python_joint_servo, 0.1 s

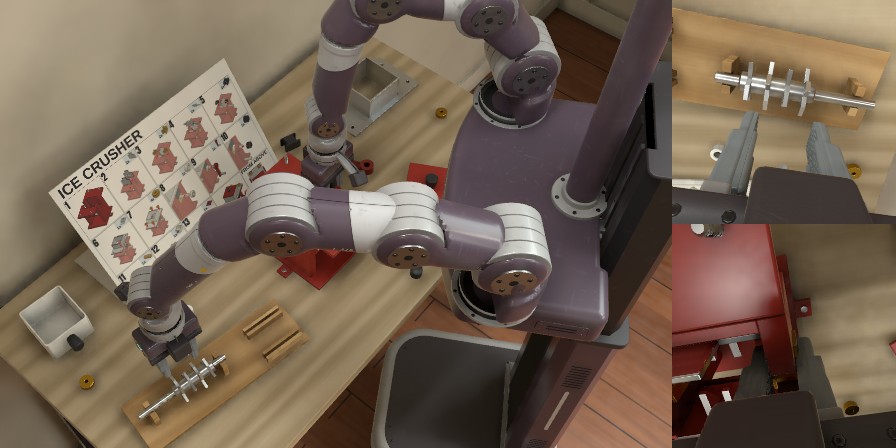R joints -19 34 28 109 0 10 49, 367 -82 121, -1 0 -100, -49 -87 1, 24. L joints 12 66 0 74 0 40 128, 554 298 116, 0 0 -100, 64 77 0, 44. Torso joints 825. Base. Camera 186 820 1364, 10 -55 -83, -98 -18 0
right.servo_j([-0.334, 0.590, 0.482, 1.898, -0.002, 0.180, 0.847])
right.gripper.move(0.024)
left.servo_j([0.217, 1.149, 0.001, 1.297, -0.002, 0.695, 2.230])
left.gripper.move(0.044)
torso.move(0.825)
base.move(0.000, 0.000, 0.000)

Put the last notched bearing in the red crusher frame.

right.servo_j([-0.332, 0.593, 0.482, 1.896, -0.004, 0.180, 0.847])
right.gripper.move(0.034)
left.servo_j([0.217, 1.150, 0.001, 1.295, -0.002, 0.697, 2.230])
